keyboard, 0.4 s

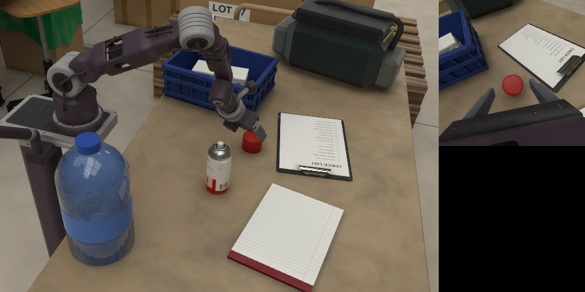R 141 822 1117, 39 78 49, 78 0 -62, 89. Camera 905, 4 62 78, 100 -6 0

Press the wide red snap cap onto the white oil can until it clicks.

> d3 f9 w4
